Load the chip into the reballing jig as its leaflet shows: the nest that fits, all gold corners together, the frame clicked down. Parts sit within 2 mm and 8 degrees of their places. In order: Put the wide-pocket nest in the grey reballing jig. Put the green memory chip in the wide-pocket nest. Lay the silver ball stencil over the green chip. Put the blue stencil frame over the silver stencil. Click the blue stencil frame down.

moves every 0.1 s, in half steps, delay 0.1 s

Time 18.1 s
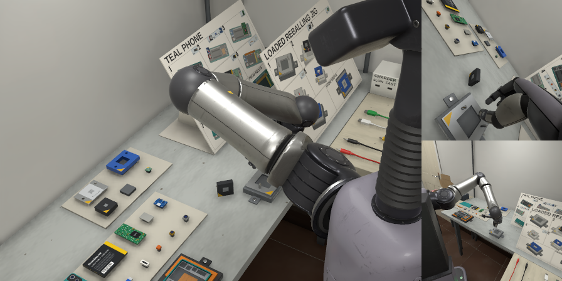C538 R518711488499600500409499541005t513526604i513551605m505537562r492534555e485632451

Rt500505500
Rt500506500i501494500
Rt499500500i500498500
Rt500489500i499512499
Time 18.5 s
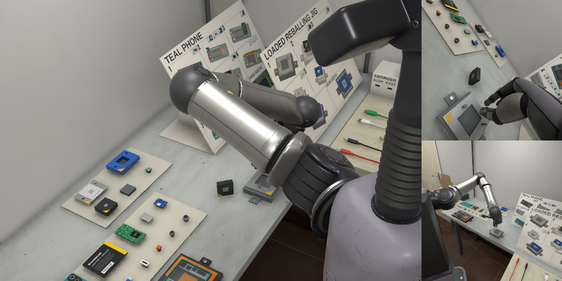C538 R518711488500600500409500541000t513531605i514546606m505537562r492534555e485632451

Rt500479500i499522500
Rt500479500i499523500
hold
hold
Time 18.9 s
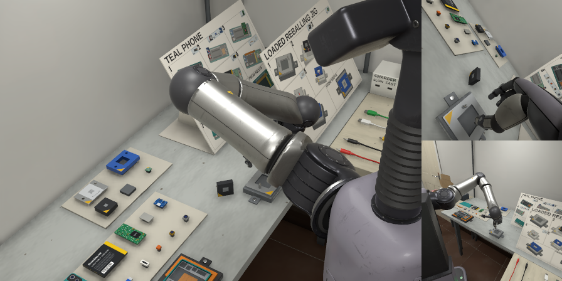C538 R518711488500600500409500541031t512510605i512570606m505537562r492534555e485632451

hold
hold
R489498495509488496500
R478498491517478493500
